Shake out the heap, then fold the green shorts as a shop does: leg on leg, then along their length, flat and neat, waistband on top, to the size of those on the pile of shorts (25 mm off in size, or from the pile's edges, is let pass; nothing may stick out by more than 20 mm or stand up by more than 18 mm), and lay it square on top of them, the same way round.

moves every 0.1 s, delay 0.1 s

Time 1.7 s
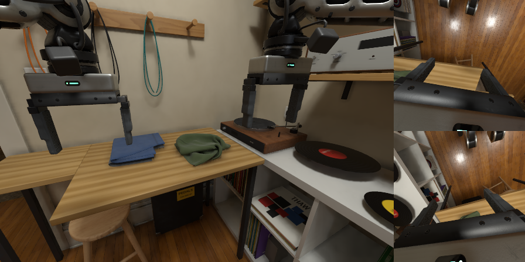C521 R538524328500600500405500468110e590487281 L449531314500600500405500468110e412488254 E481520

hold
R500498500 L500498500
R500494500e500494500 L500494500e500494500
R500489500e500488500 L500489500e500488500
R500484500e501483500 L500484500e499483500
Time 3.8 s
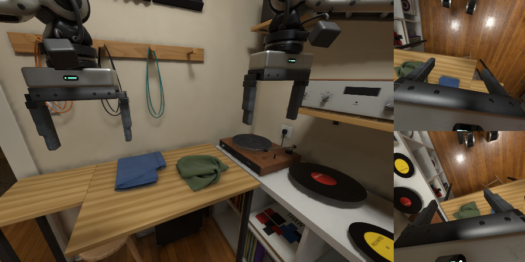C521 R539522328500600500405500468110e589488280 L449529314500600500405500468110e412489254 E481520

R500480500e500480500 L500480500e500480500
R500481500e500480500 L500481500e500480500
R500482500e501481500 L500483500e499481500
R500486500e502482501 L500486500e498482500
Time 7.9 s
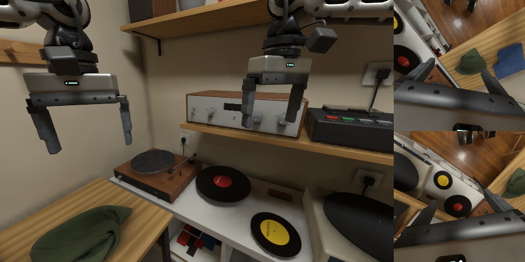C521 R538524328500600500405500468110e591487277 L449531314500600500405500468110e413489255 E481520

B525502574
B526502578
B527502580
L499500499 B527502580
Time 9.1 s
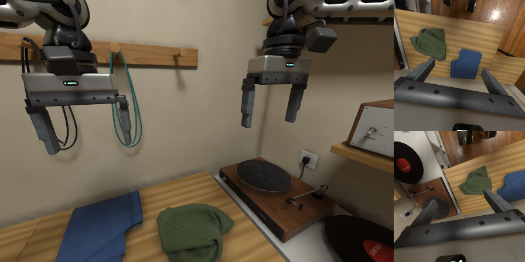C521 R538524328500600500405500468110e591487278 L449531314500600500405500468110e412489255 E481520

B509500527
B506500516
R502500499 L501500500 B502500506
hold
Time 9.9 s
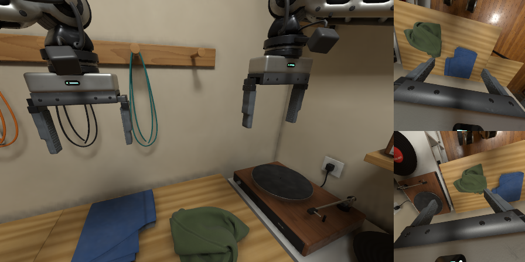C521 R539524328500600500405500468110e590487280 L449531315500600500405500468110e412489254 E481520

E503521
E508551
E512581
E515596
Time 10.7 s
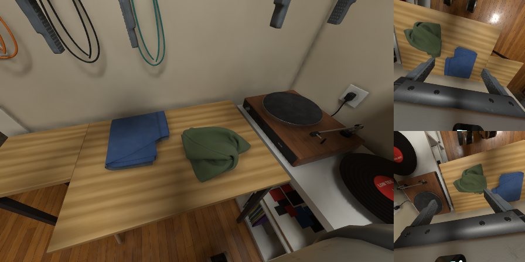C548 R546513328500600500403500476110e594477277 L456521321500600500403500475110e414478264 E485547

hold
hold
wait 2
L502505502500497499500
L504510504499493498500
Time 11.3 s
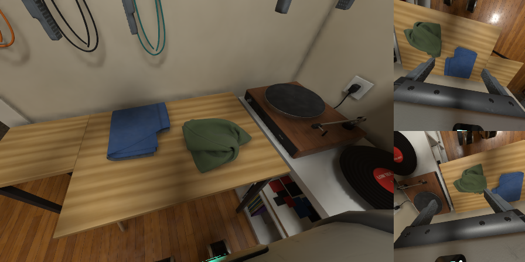C550 R546513328500600500403500476110e594476277 L456520322500600500403500476110e414478265 E486549

L505517507499489497500
L507521509499485496496
L507523510498484496500
L508522510498484496497
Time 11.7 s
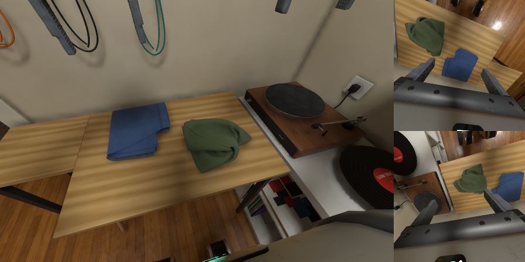C550 R546513328500600500403500476110e594476277 L459527324504600499408504461107e414480267 E486549

L508522510499484496500
L508522509499484496500e502505506
L508523509499485496500e503505506
L508522510499485496497
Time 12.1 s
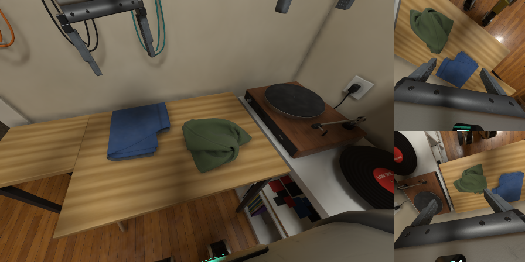C550 R546513328500600500403500476110e594476277 L462536329511599498421507440104e415483271 E486549

L507522510499484496500
L507523510499484496500
L508523510499485496500
L508523510499484496497
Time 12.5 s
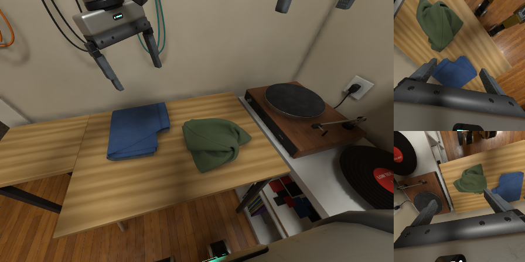C550 R546513328500600500403500476110e594476277 L465546333517599500438510423101e415486274 E486549

L507522511499484496500
L507522510498484496500
L507522510498484496500
L508522511499485496497e505506506
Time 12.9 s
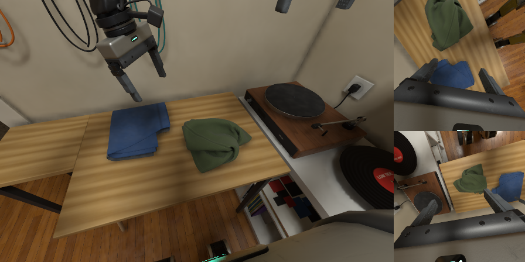C550 R546513328500600500403500476110e594476277 L469556338522597502459511410098e416491278 E486549

L508522511499485496500
L507522510499484496500
L507522510499484496500
L507522511499484496497
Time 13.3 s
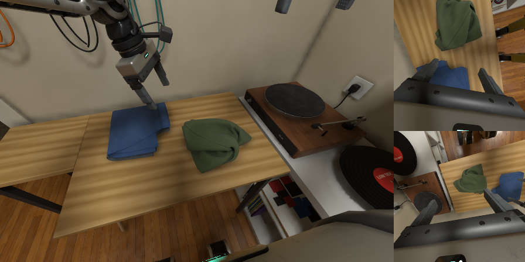C550 R546513328500600500403500476110e594476277 L472566342527596505482511402095e418494281 E486549

L507522511499484496500
L507523510499485496500
L507522511499485496500
L507522511499484496497e504515508
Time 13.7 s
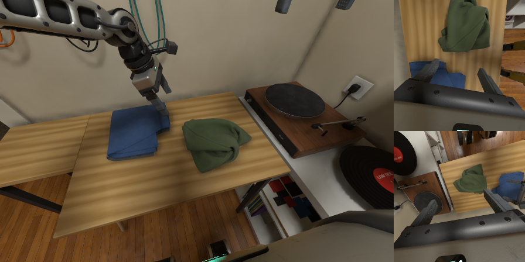C550 R546513328500600500403500476110e594476277 L475576347531594510506509401092e421499284 E486549

L508522511499484496500e503516507
L507522511499484496500
L506522511499484496500
L507522510499484496497e505516507
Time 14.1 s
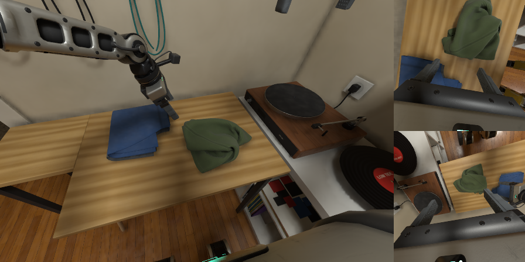C550 R546513328500600500403500476110e594476277 L478585351533593516530506405089e423506287 E486549

L507522511499484496500e505518507
L506521511499485496500e506517506
L505518508499488497500e506514505
L504513506500491498500e504510503
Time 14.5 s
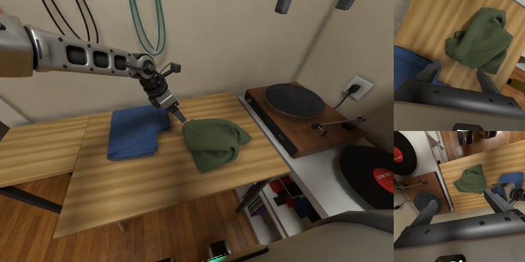C550 R546513328500600500403500476110e594476277 L481595356534591522552501414086e426513290 E486549

L502506504500495499500
hold
hold
hold
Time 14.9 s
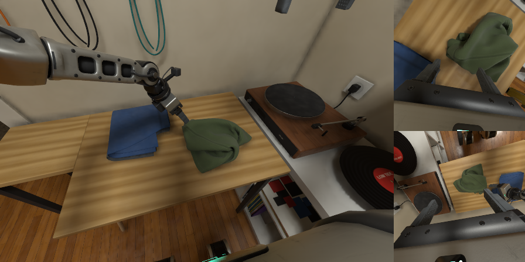C550 R546513328500600500403500476110e594476277 L482598358534591525559500419086e427516291 E486549

hold
L501507501
L503514503
L505522505
L506526508
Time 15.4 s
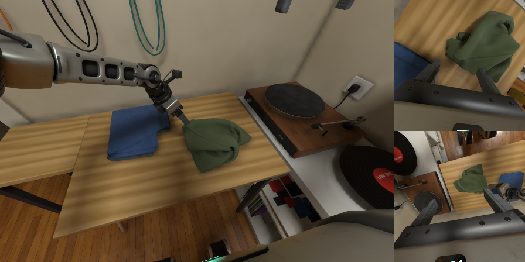C550 R546513328500600500403500476110e594476277 L483601358534591524559500419086e428518292 E486549

L506529508
L506530508
L507530508e513535501
L507528508
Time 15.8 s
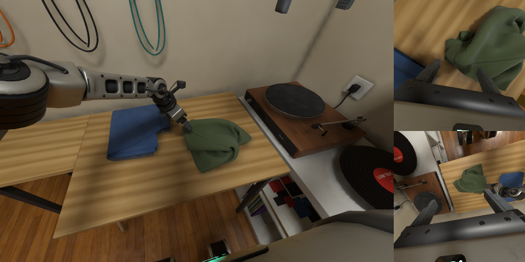C550 R546513328500600500403500476110e594476277 L485613362534591524559500419086e433530294 E486549

L505523506
L503517504
L501509502
L501503501
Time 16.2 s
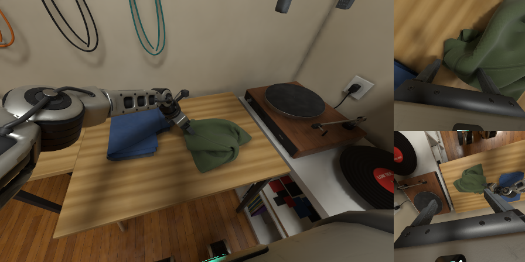C550 R546513328500600500403500476110e594476277 L487623364534591524559500419086e439542293 E486549

hold
L500500500500500500485
hold
hold
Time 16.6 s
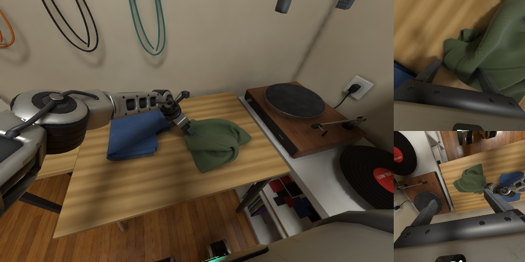C550 R546513328500600500403500476110e594476277 L488624364534591524559500419078e440543293 E486549

hold
L500500500500500500485
hold
hold
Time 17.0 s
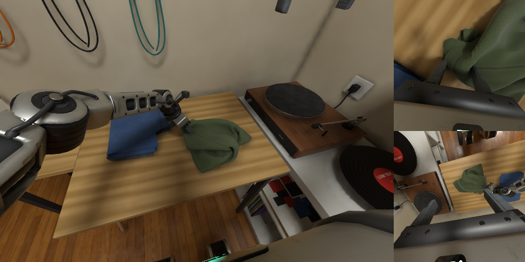C550 R546513328500600500403500476110e594476277 L488624364534591524559500419056e440543293 E486549

hold
L500500500500500500490
L500500500500500500490
L500500500500500500494
hold
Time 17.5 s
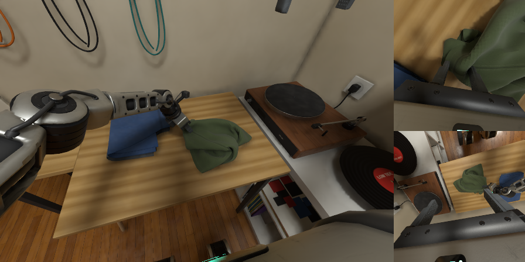C550 R546513328500600500403500476110e594476277 L488624364534591524559500419046e440543293 E486549

L499500500501500500490
L499500500501500500490
L500500501500500500496
hold
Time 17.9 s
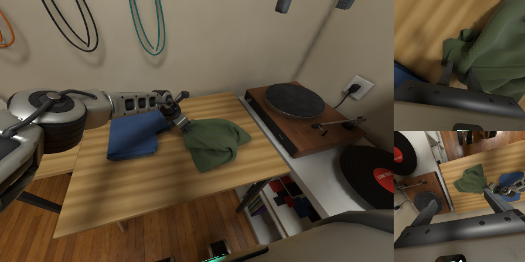C550 R546513328500600500403500476110e594476277 L488624364534590525559500419031e439542293 E486549

hold
hold
L500501500500500500490
L500500500500500500490
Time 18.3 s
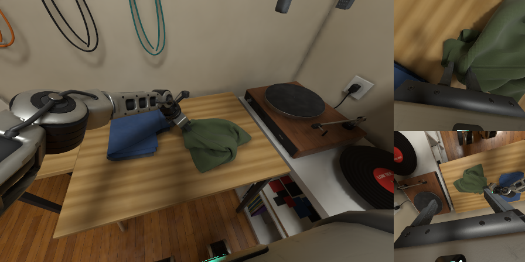C550 R546513328500600500403500476110e594476277 L488624364534591525559500419027e440543293 E486549

L500500500500500500495
L499500500
hold
hold
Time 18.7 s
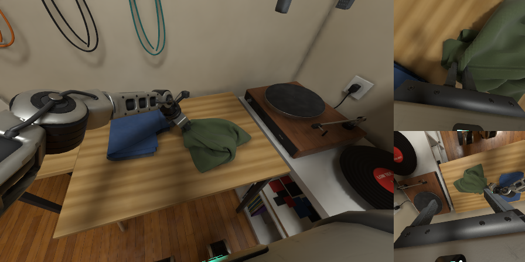C550 R546513328500600500403500476110e594476277 L488624364535591525559500419013e439543293 E486549

L500500500500500500493
L500500500500500500493
L500500500500500500495
L500500500500500500495
L500500500500500500495
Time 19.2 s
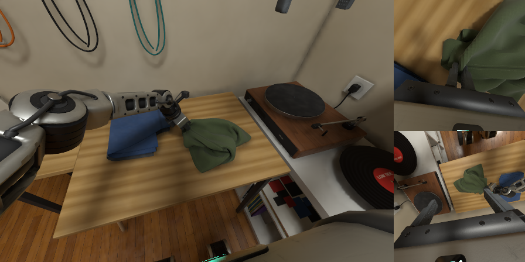C550 R546513328500600500403500476110e594476277 L488624364535590525558500419009e439543293 E486549

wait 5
L502486499501499499500
L505471498503498497500
L507462497505497495500
L509460496505496494500
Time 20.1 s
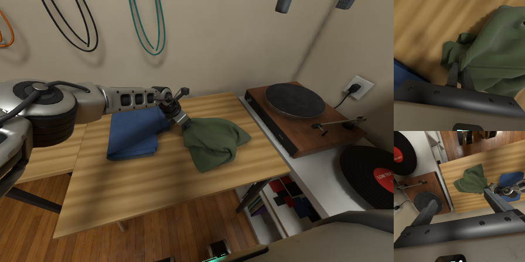C550 R546513328500600500403500476110e594476277 L489618364536589527560500420009e436537294 E486549

L509457496506496493500
L509455496506496493500
L509453496506496493500
L509452496506496492500e495459491
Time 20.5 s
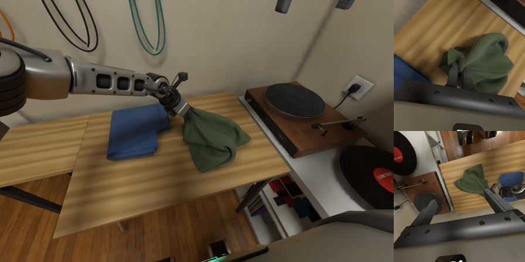C550 R546513328500600500403500476110e594476277 L493600362542583537565501424009e429520292 E486549

L509451495506496492500e497459489
L507451495506496493500
L506451495505496494500
L506451495505496494500
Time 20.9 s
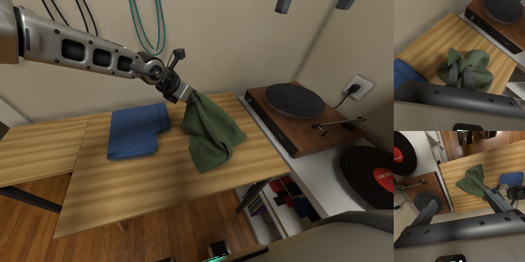C550 R546513328500600500403500476110e594476277 L496579360548574547569501428009e428503288 E486549

L505451494505497495500
L503452494505497495500
L502451494505497495500
L502451494505497496500
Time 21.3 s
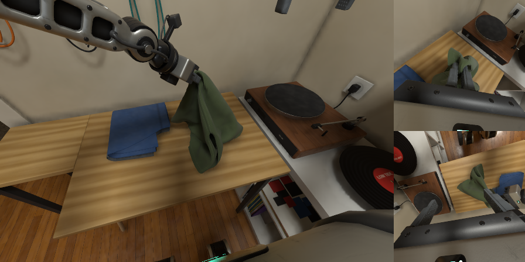C550 R546513328500600500403500476110e594476277 L498558358551566555573500432009e428488280 E486549

L502451494505497496500
L502451494505497496500
L501450494506497496500
L501451493506497495500
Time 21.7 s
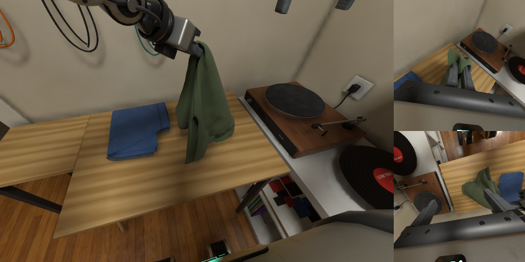C550 R546513328500600500403500476110e594476277 L499537355552558562576501435009e428476270 E486549

L501452493505497495500
L501452494505497496500
L501454495505497496500
L501458495505496496500
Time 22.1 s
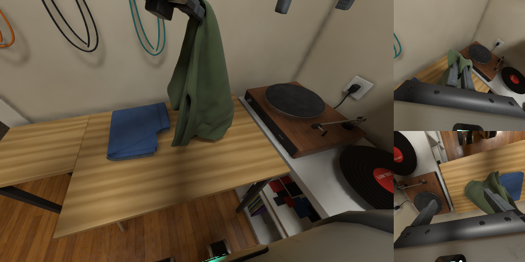C550 R546513328500600500403500476110e594476277 L499516352553550569579501439009e427469260 E486549

L501461495504497496500
L501466495503498497500
L500479497502499498500
hold
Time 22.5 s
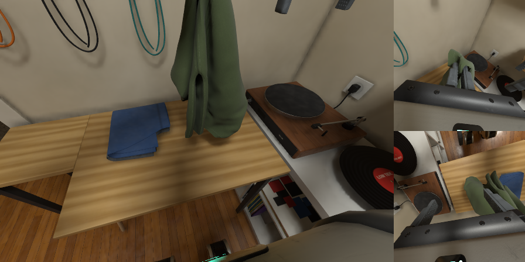C550 R546513328500600500403500476110e594476277 L500499350552543574582500443009e427465253 E486549

hold
hold
hold
hold
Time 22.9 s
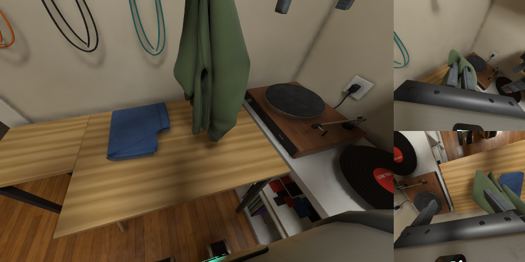C550 R546513328500600500403500476110e594476277 L500498350552542574582500443009e427464253 E486549

hold
hold
hold
hold
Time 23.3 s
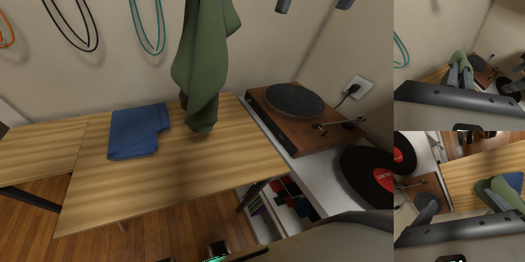C550 R546513328500600500403500476110e594476277 L500498350552542574582500443009e427464253 E486549

hold
hold
hold
hold
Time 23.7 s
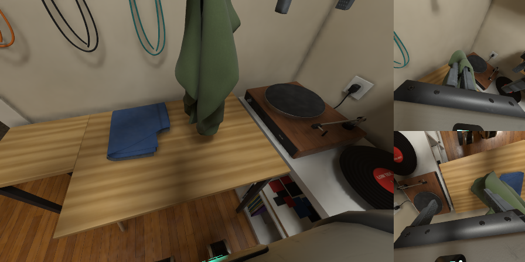C550 R546513328500600500403500476110e594476277 L500498350552542574582500443009e427464253 E486549

hold
hold
hold
hold
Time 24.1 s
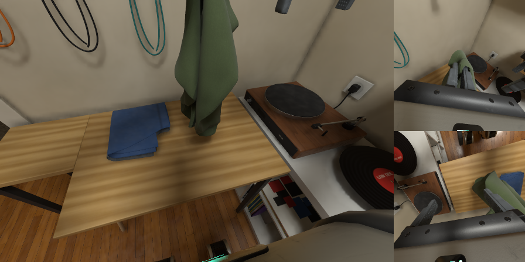C550 R546513328500600500403500476110e594476277 L500498350552542574582500443009e427464253 E486549

hold
hold
hold
hold
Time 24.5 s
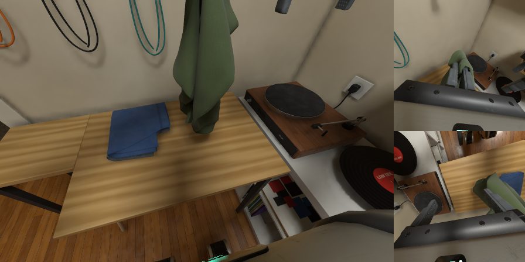C550 R546513328500600500403500476110e594476277 L500498350552542574582500443009e427464253 E486549

hold
hold
hold
hold
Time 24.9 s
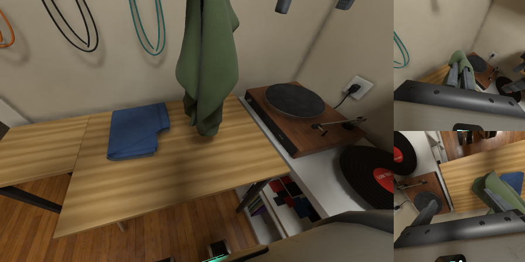C550 R546513328500600500403500476110e594476277 L500498350552542574582500443009e427464253 E486549

hold
hold
hold
hold
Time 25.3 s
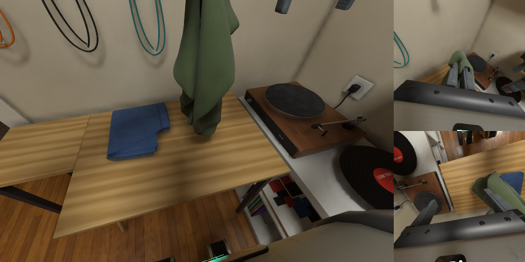C550 R546513328500600500403500476110e594476277 L500498350552542574582500443009e427464253 E486549

hold
hold
hold
hold
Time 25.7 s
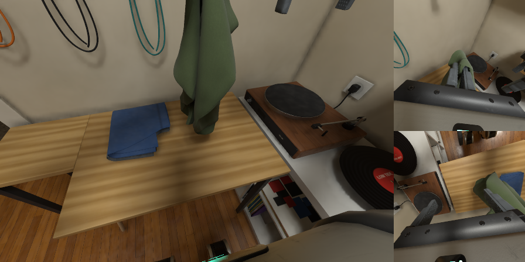C550 R546513328500600500403500476110e594476277 L500498350552542574582500443009e427464253 E486549

hold
hold
hold
hold
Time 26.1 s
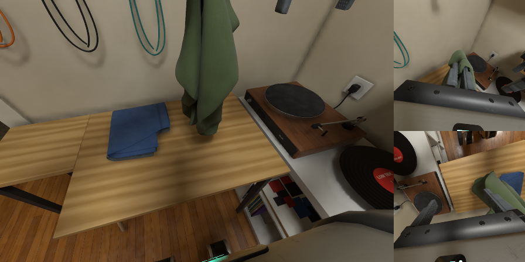C550 R546513328500600500403500476110e594476277 L500498350552542574582500443009e427464253 E486549

hold
hold
hold
hold
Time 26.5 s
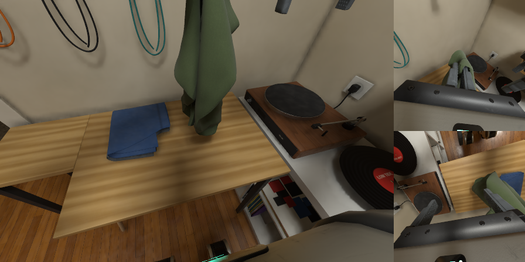C550 R546513328500600500403500476110e594476277 L500498350552542574582500443009e427464253 E486549

hold
hold
hold
hold
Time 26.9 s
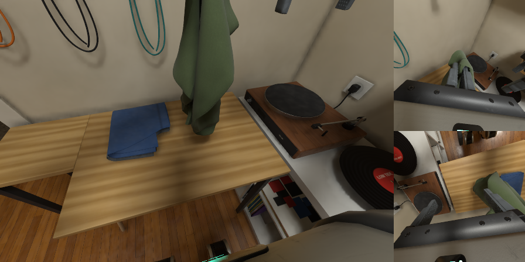C550 R546513328500600500403500476110e594476277 L500498350552542574582500443009e427464253 E486549

hold
hold
hold
hold
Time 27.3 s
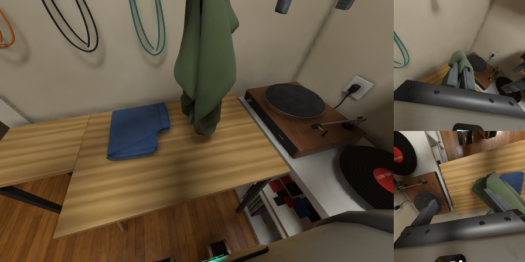C550 R546513328500600500403500476110e594476277 L500498350552542574582500443009e427464253 E486549

hold
hold
hold
hold
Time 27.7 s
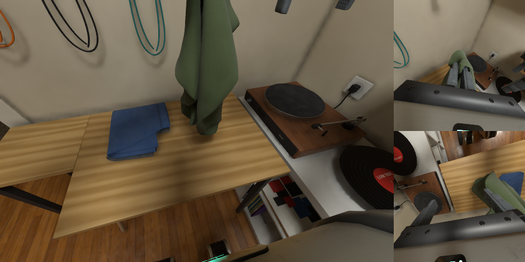C550 R546513328500600500403500476110e594476277 L500498350552542574582500443009e427464253 E486549

hold
hold
hold
hold
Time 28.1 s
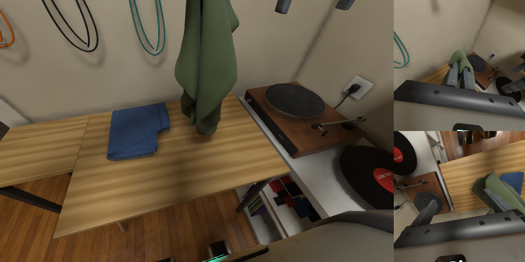C550 R546513328500600500403500476110e594476277 L500498350552542574582500443009e427464253 E486549

hold
hold
hold
hold
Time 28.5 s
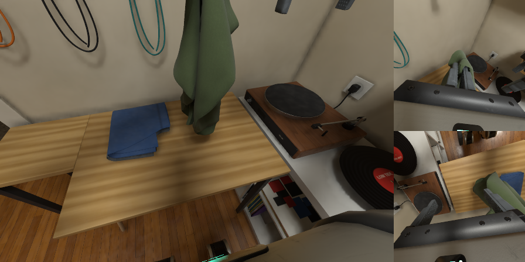C550 R546513328500600500403500476110e594476277 L500498350552542574582500443009e427464253 E486549

hold
hold
hold
hold
